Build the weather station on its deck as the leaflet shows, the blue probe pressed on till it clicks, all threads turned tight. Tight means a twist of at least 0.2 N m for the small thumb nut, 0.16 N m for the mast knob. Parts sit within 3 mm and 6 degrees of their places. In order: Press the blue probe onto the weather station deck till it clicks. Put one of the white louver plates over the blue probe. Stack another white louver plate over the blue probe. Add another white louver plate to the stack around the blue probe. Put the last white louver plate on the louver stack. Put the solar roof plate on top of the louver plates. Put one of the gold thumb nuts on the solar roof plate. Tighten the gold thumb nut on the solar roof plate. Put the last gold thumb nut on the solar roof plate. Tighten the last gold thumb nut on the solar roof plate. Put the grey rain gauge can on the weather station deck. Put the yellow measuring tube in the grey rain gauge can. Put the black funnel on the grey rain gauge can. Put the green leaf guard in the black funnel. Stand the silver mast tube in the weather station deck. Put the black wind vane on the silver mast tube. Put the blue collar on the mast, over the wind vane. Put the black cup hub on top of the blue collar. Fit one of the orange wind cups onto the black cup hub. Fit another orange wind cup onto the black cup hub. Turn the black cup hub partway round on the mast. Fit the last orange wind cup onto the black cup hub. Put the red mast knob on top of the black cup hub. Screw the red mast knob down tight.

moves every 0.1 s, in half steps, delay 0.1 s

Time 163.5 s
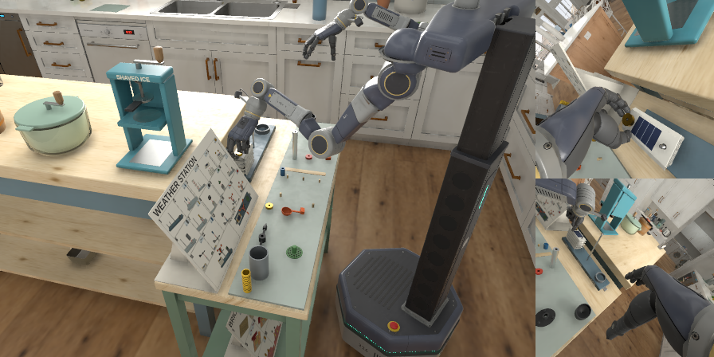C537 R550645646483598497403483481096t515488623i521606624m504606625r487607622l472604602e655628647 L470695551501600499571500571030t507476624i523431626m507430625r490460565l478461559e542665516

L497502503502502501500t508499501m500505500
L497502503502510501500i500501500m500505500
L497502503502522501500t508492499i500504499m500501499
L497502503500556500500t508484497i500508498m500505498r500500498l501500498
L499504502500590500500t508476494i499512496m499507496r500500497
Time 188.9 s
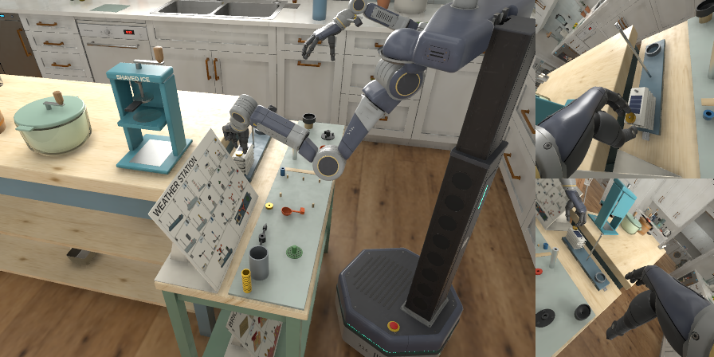C537 R549645646483599497403483481096t515488623i521606624m504606625r487607622l472604602e655628647 L473686546500600500537500407033t520476624i525430626m505426625r490458558l478459553e542666489

L548506420500480500500r500501505l500500503
L545538423500480500500l500500502
L541558427498480499500t499500500
L542566430498480499500t499500500r500500501
L542566430500482500500l501500501
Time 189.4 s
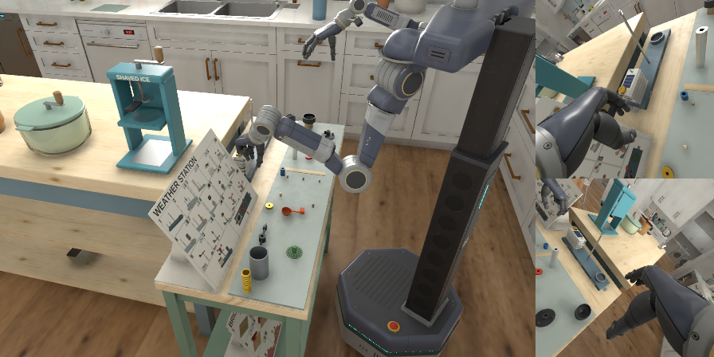C537 R550645646483599497403483481096t515488623i521606624m504606625r487607622l472604602e655628647 L484689525500600500555500416036t516479624i524428626m506427625r490460565l478460558e562675487

L542566430500482500500r500500501
L539564433500482500500
L533552444500486500500
L525538458498490499500
L514520478498494499500
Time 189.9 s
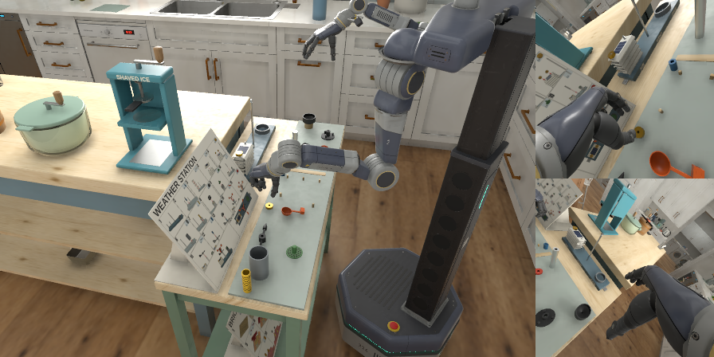C537 R550645646483598497403483481096t515488623i521606624m504606625r487607622l472604602e654628647 L495706508500600501568501427036t515479624i524428626m506427625r490460566l479460559e582680496

hold
hold
hold
L501500498
L501502498
L498520499
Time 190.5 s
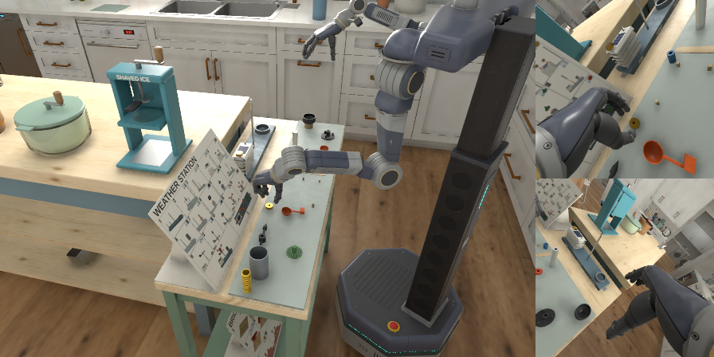C537 R550645646483599497403483481096t515488623i521606624m504606625r487607622l472604602e654628647 L496709505500600500570500428036t515479624i524428626m506427625r490460566l479460559e584680498

L498536499
L500542500
L498538499
L500524500
hold
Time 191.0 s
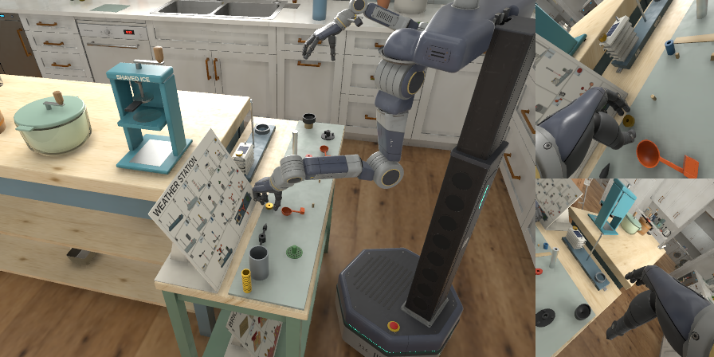C537 R550645646483598497403483481096t515488623i521606624m504606625r487607622l472604602e654628647 L496718505500600500570500428036t515479624i524428626m506427625r490460566l479460559e585680498

Li500499500
L501502498
Lt500496500i500504500m500504500
Lt500489500i500511500m500511500
Lt500493499i500504499m500503499r500500499
Lt501485497i499508498m500506498r500500497l500500498
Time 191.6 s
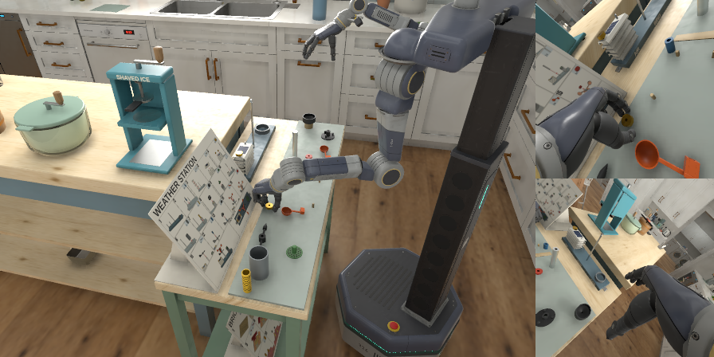C537 R550645646483598497403483481096t515488623i521606624m504606625r487607622l472604602e654628647 L495718505500600500570500428029t515476624i524432626m506432625r490460566l479460559e585680499

Lt502479494i499509497m500509496
Lt502482495r500500497l500500497
Lr500500497
Li498508498r500500497l501499498
Lt501483495r500500497l501499498
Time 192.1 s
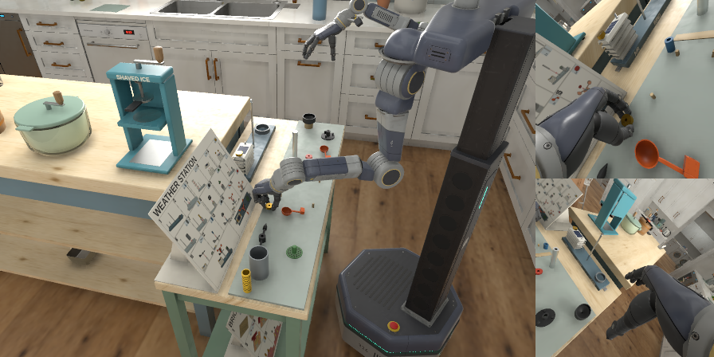C537 R550645646483598497403483481096t515488623i521606624m504606625r487607622l472604602e654628647 L496719505500600500570500428017t515469624i524437624m506436624r490460562l479460556e585680499

L502496501500498500500r500500497l500499498
L498474514
L495450530502496501500t501486496i499507498m500507498r500499497l500500498
L489442556502492501500t501489497i500506499m500506499l500499498
L485448579500488500500
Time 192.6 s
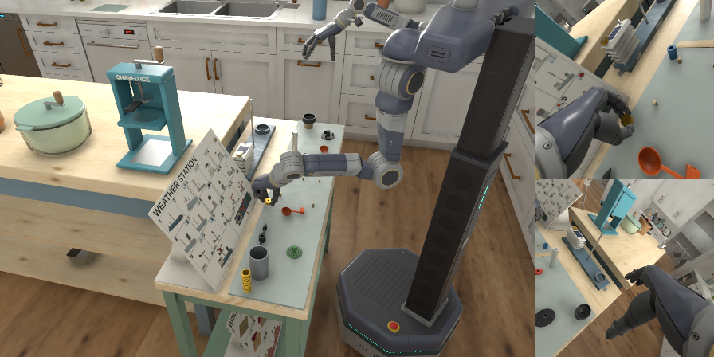C537 R550645646483599497403483481096t515488623i521606624m504606625r487607622l472604602e654628648 L495713508500600500571500430017t515469624i523437625m506436624r491459558l479459553e585680498

L484450589500486500500t501487496i499507498m500507497r499499499l500499499
L483450591502486501500t501485495i499508497m500508496e466498478
L483452591502486501500t501489496i499506498m500506497r499499499
L482452588500486500500r500498499
L483452591500486500500i499505499
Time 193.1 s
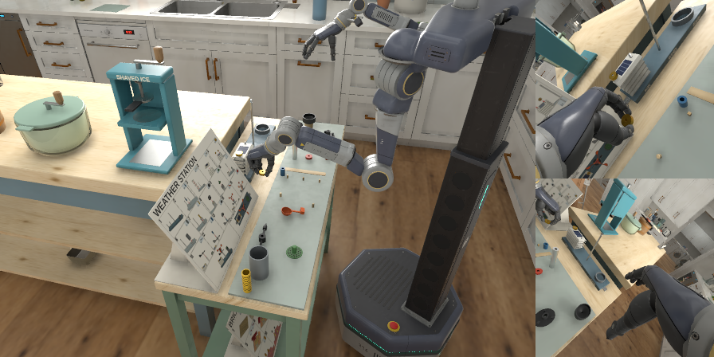C537 R550645646483599497403483481096t515488623i521606624m504606625r487607622l472604602e654628648 L490700532500600500579500439017t515469624i524437625m507436625r490458556l478458551e577679494

L481452589502486501500t501488497r500499500
L478454590503486500500
L471460589503488500500
L456474581
L447488571i499506498m499506498
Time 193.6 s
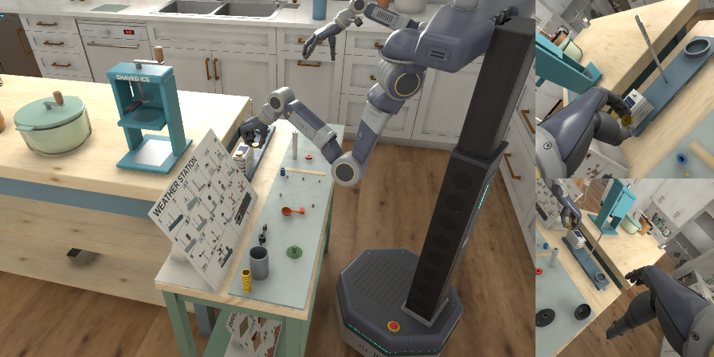C537 R550645646483598497403483481096t515488623i521606624m504606625r487607622l472604602e655628648 L484688557500600500586500449018t515469624i524437625m507436625r490457556l478458551e555674495

L455506549t502486496i499507498m499507498
L472518526t502484495i498508497m499508497
L488514508t502483494m500509497
Lt502486496i499507498m500507498e494496498
L503500497500498500500t501489497i499505498m500505498
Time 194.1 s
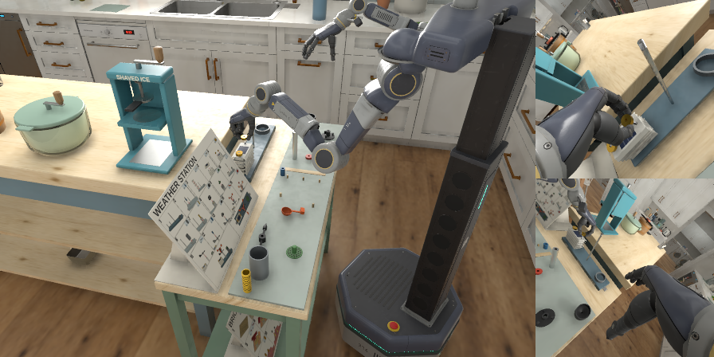C537 R550645646483599497403483481096t515488623i521606624m504606625r487607622l472604602e655628648 L474689569500600500586500450017t515469624i523437625m506436625r490457556l478458551e543668500

hold
hold
hold
hold
L504498498
hold
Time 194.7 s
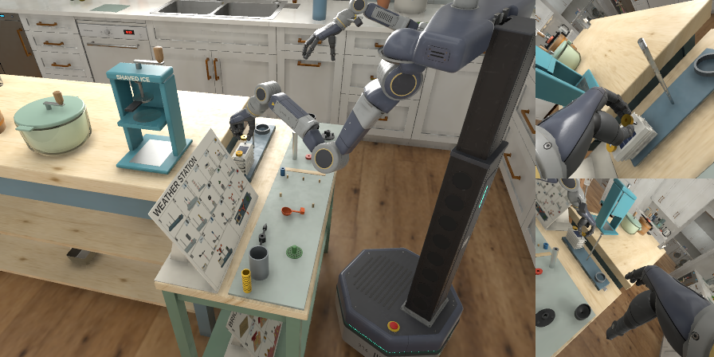C537 R550645646483599497403483481096t515488623i521606624m504606625r487607622l472604602e655628648 L474689569500600500587500451018t516469624i523437625m506436625r490457556l478458551e543668500

L503498500
hold
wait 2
L506502500499500502500
L507504501497500500500
hold
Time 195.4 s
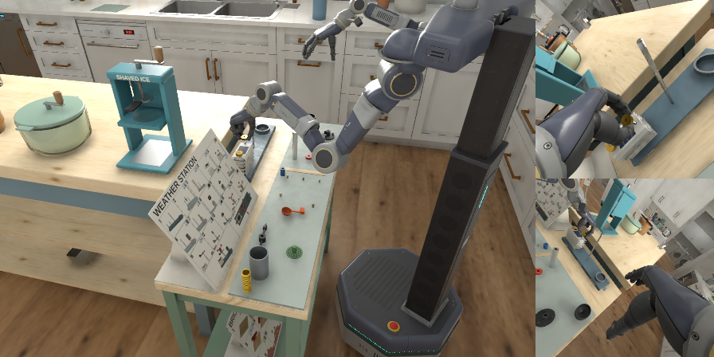C537 R550645646483599497403483481096t515488623i521606624m504606625r487607622l472604602e655628648 L474690569500600500587500451018t516469624i523437625m506436625r490457556l478458551e543668500

L501500498
L501500498
hold
hold
L501500498t499489497i500505499m500506498
L501502498497500500500
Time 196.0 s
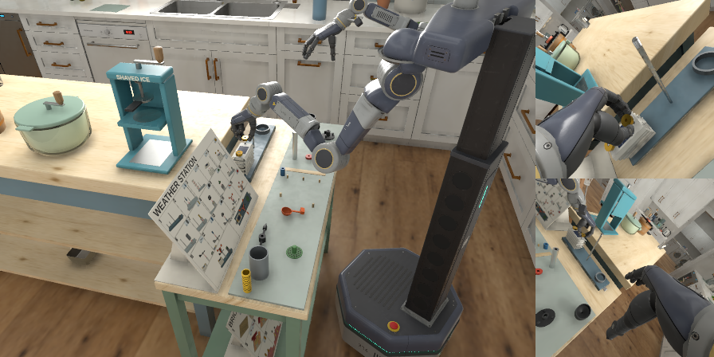C537 R550645646483599497403483481096t515488623i521606624m504606625r487607622l472604602e655628648 L475690569500600499587499450018t516469624i523437625m506436625r490457556l478458551e543668500

L501504498
L501504498
L501504498
L500504497
L501504498
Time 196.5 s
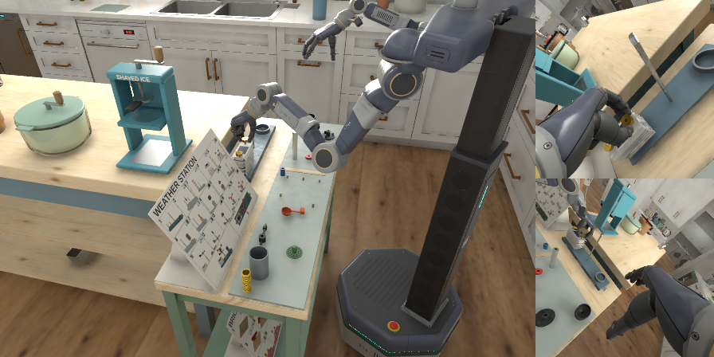C537 R550645646483599497403483481096t515488623i521606624m504606625r487607622l472604602e655628648 L475692569500600498587499450018t514469624i524437625m506436625r490457556l478458551e543668500

L501504498
L501508498t502489497
L503510497t502488496m500507497
L503508497t502489497
L504506498t501489497
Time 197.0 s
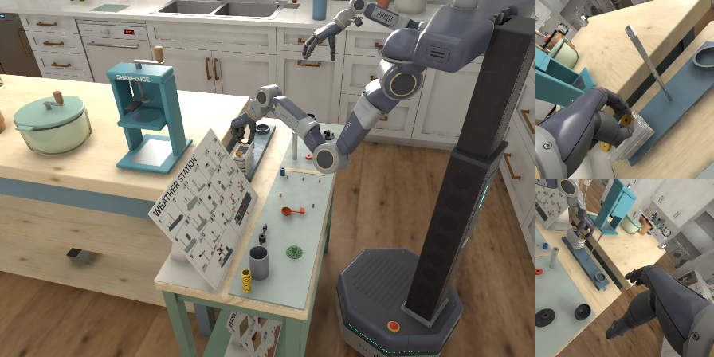C537 R550645646483599497403483481096t515488623i521606624m504606625r487607622l472604602e655628648 L474694569500600498587499451018t515469624i524437625m506436625r490457556l478458551e544669500

Lt501488496i499506498
L503502500t501486496i499507498m500508497
Lt501485495i498508498m499509497
Lt501484495
L504502498500504500500
L503502497500524500500
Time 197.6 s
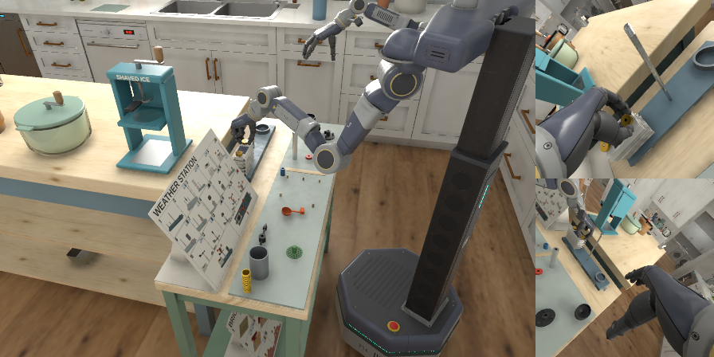C537 R550645646483598497403483481096t515488623i521606624m504606625r487607622l472604602e655628648 L474694569500600498587499450017t515469624i523437625m505436625r490457556l478458551e545669500

L503500497501548498500
L503500497500574497500
L503502497498594499500
L501502496500604500500
L501500496500608500500
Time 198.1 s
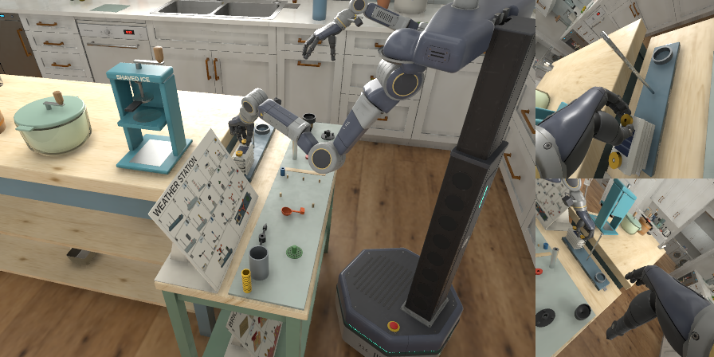C537 R550645646483598497403483481096t515488623i521606624m504606625r487607622l472604602e655628648 L474694569499600497542498409017t516468624i523437625m505436625r490457556l478458551e540665496

L500500497501608498500
L500500497501598498500
L501500498501562498500
hold
hold
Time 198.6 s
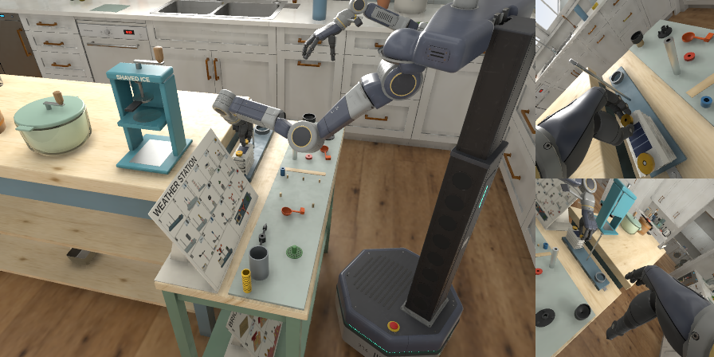C537 R550645646483599497403483481096t515488623i521606624m504606625r487607622l472604602e655628648 L474694569499600499466499406017t516469624i523437625m505436625r490457556l478458551e525651501

Lt499484494
Lt499488496i499506498m501506497
L502500501t500496499i500502499m500502499
L502500501500498497500t501501500i500499500m500499500
L502498501503490497500t501502500i500497500m499498500
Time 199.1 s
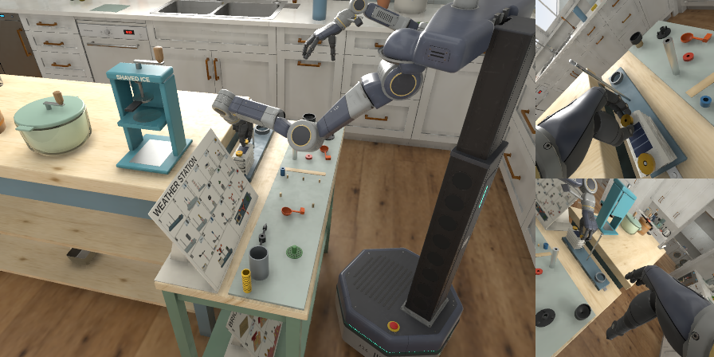C537 R550645646483598497403483481096t515488623i521606624m504606625r487607622l472604602e655628648 L474694569499600499466499406018t516470624i523437625m505436624r490457556l478458551e524650502

L502498501501476498500t500502500i500496500m500496500e510512485
L501500498500442500500t500502500i500496500
L504500498499410502500
L504498498502394501500t500502500r500501501l500500501
L504496501502390501500i500499500m500499500r500502503l501502503
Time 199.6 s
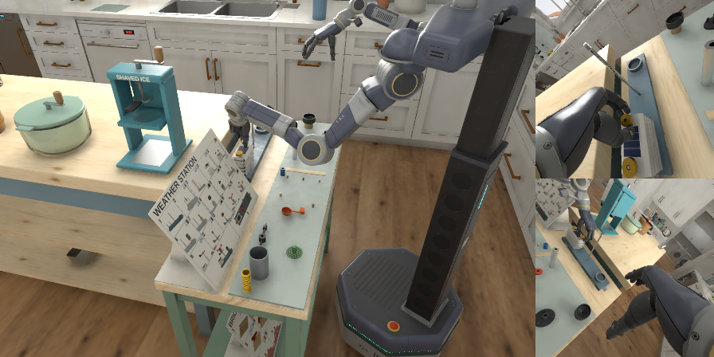C537 R550645646483599497403483481096t515488623i521606624m504606625r487607622l472604602e655628648 L474695569500600499517499402026t516473624i523432625m505432624r490457556l478458551e532658496

L504496501500392500500t499502500r500503505l501503504
L502498501500392500500m501499501r500502506l500501504
L502500501500390500500r500500504l500500503
L502500501499390502500i500499500r500500502l500500503
L502498501499392502500r500500502e483486557
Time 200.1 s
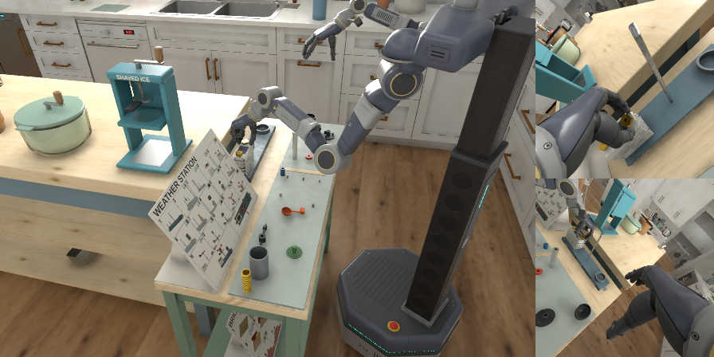C537 R550645646483599497403483481096t515488623i521606624m504606625r487607622l472604602e655628648 L474694570500600500593500464029t515475624i523431625m506431625r490460563l478460557e545669500

L500498500499392502500r500500502l500500502
L500500500497390500500r500500502
L501500498498390499500r500500502l501500501
L503498500500390500500
L503498500500398500500l501501501
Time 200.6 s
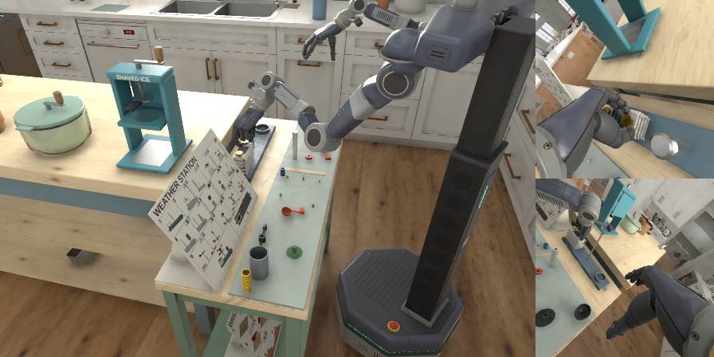C537 R550645646483599497403483481096t515488623i521606624m504606625r487607622l472604602e655628647 L474695570499600500579500561030t515475624i523430625m506431625r490460566l479460559e539662519

L503498500498438499500
L503498500498478499500
L503498497500496500500
hold
Lt500497501i500503501m500505500
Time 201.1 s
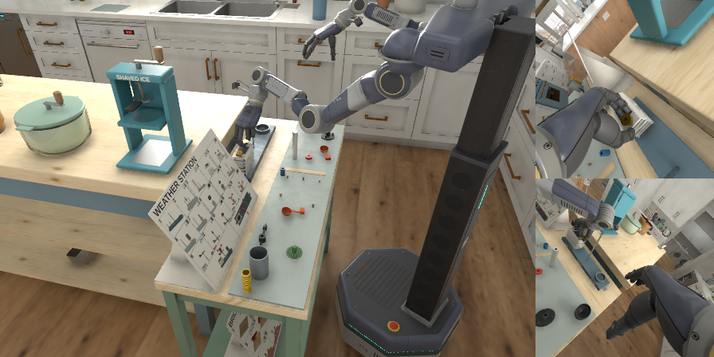C537 R550645646483598497403483481096t515488623i521606624m504606625r487607622l472604602e655628647 L474694570500600499550501587030t515475624i523430625m506431625r490460566l479461560e536653532

L501500498500502500500t500491501i500510501
L501500498500504500500t500494500i500510500m500505500
L503498497500510500500t500495500i500505500m500501500
L503498497500522500500t500495498i500505498m500503499
L501500498500552500500t501487496i499508497m500506497r500500498l500500498e506532453
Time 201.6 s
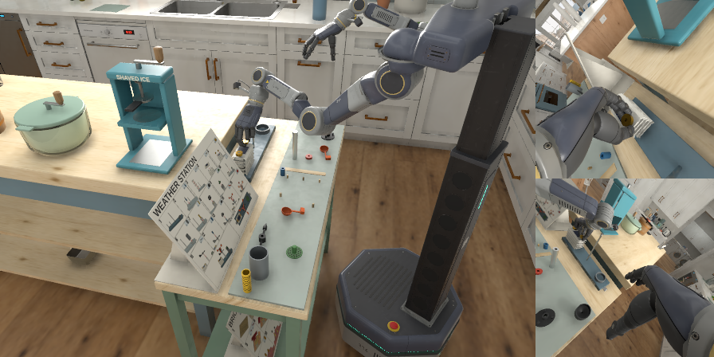C537 R550645646483598497403483481096t515488623i521606624m504606625r487607622l472604602e655628647 L474694570500600499555501583020t515470625i524435627m506435626r490460566l479461560e536654531

L501498498500582500500t502480493i498512496m500509496r500500497l500500497
L501498498501598498500t502479493i498512496r500500497l501500497
L501498498501600498500t501486496i499509497m500505498r500500497l501499497
L503498500502600501500t502486496r500500497e526532424
L503498500502600501500r500500497l500500498
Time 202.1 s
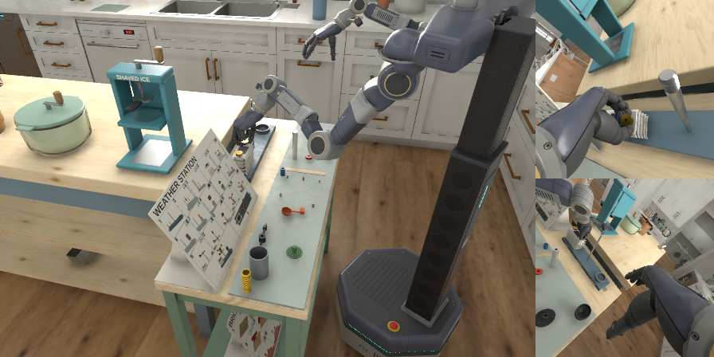C537 R550645646483598497403483481096t515488623i521606624m504606625r487607622l472604602e655628648 L474695569500600500598500518017t515469624i524436626m506437625r490460562l479460556e541665513

L503496500500600500500r500500497l500500498
L503496500500600500500
L503498500500602500500r500499497l500499498
L503498500500602500500t503485495i498510497l500499498e468478464
L503498500502600501500
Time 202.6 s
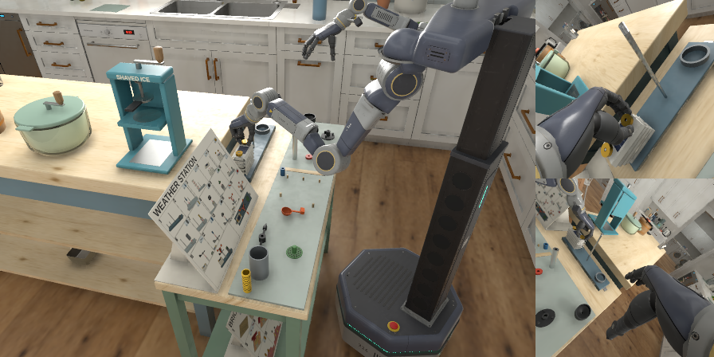C537 R550645646483599497403483481096t515488623i521606624m504606625r487607622l472604602e655628647 L474695569500600499572499431017t515469624i525437626m506437625r490460558l479460553e544668498

L503498500501600498500t503483495i498511497m499507498r499499499l500499499
L503496500501602498500t503481494i498512497l500499499
L503496503501594498500t503480493i498512496m500507497r500499499
L504496501503558500500t502480493r500499499
L504496501502522501500r500498499
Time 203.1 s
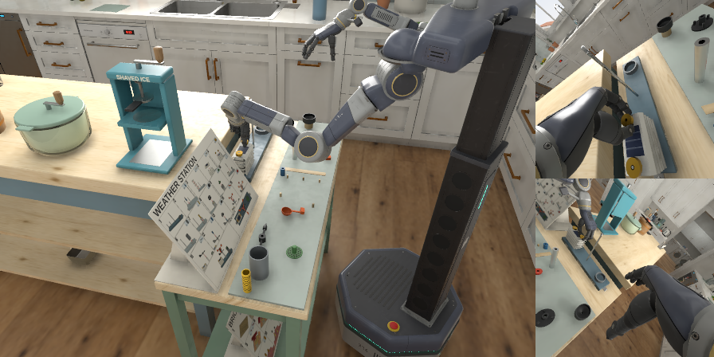C537 R550645646483599497403483481096t515488623i521606624m504606625r487607622l472604602e655628648 L474695569500600499493499400017t516469624i524437626m506438624r490458556l478458551e529656497

hold
hold
L504496501500498500500t501485495i498509497m500505498
L504496501500496500500t501495499i499503500m500502500
L506496500500488500500t500501500i500499500m500499500
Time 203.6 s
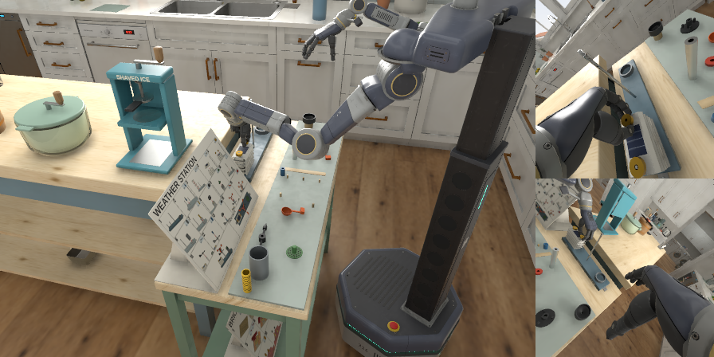C537 R550645646483599497403483481096t515488623i521606624m504606625r487607622l472604602e655628648 L474695569500600500489500401017t515470624i524437626m506438624r490457556l478458551e528655498

L504496498500476500500t501502500i500498500m500498500
L504498498500446500500t501502500i500496500m500497500
L504498498500416500500t501503500i500495500m500496500
L504498498502402501500t500504500m500495500r500501502l501502502
L503498500500400503500t499503500r500502506l500502505
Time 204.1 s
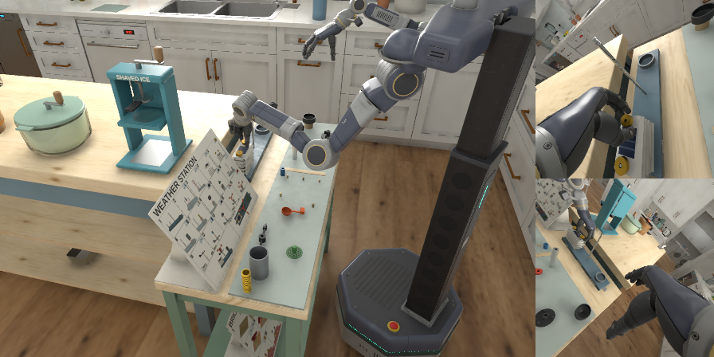C537 R550645646483599497403483481096t515488623i521606624m504606625r487607622l472604602e655628648 L474695569500600500537500407026t516474625i524432626m506433625r490457556l478458551e535662495

L502500501499400502500r500502504l500501504
L502500501500400500500r500503504l500501502e519512530
L502498501500400500500r500502504l500500502
L500498500499400502500
L501500498499400502500l501500502
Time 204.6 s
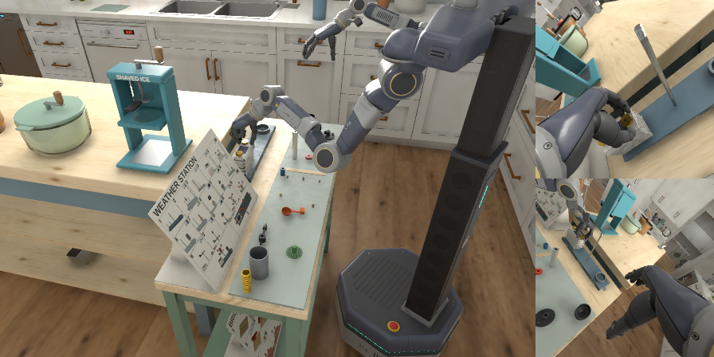C537 R550645646483599497403483481096t515488623i521606624m504606625r487607622l472604602e655628647 L474694570500600500597500475031t515476625i524431626m507430625r490461563l478461556e545668501

L501500498500400500500r500499502l501500502
L500500500500400500500e465462578
L500498500497400500500l500500502
L501498498498400499500
L503498500500406500500
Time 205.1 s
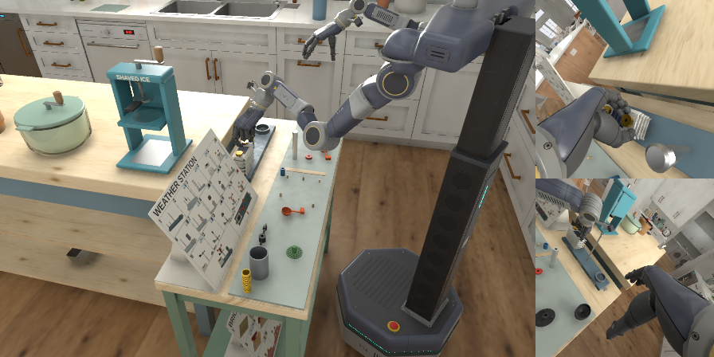C537 R550645646483599497403483481096t515488623i521606624m504606625r487607622l472604602e655628647 L474695570499600500577501563031t515476625i524431626m507430625r490460566l479461559e538661519

L504498501500442500500
L504498498500480500500
hold
L501498496
hold
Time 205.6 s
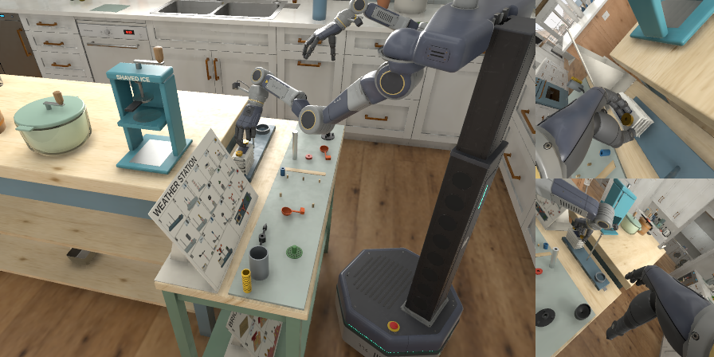C537 R550645646483598497403483481096t515488623i521606624m504606625r487607622l472604602e655628648 L474694570500600499550501587031t515476625i524431626m507430625r490460566l478461560e536653531

hold
L500498500
L498498499
hold
hold
hold
